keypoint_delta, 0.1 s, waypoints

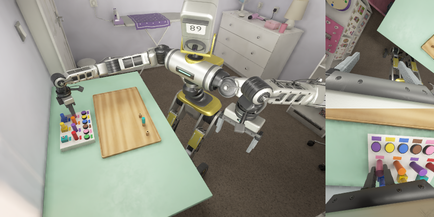R -505 700 739, 0 100 0, 64 0 -77, 20. L 264 484 388, 0 100 0, -70 0 71, 110. Base. Camera 781, 2 67 74, 100 -3 0

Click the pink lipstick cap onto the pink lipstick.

R499508500515500484489500516 L500500500 B500500500
